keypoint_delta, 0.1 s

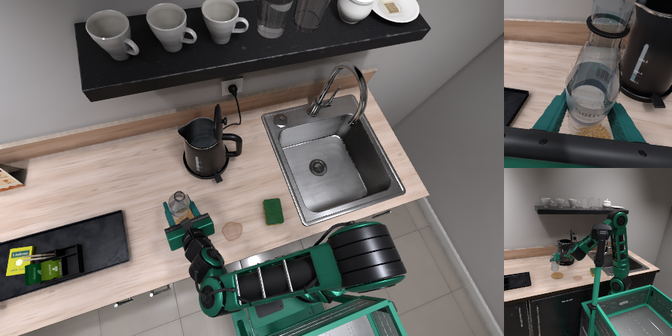R -162 846 208, -43 55 71, 89 16 42, 59. Camera 970, 9 92 37, 100 -10 0

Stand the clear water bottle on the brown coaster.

R504518486515521494503500498
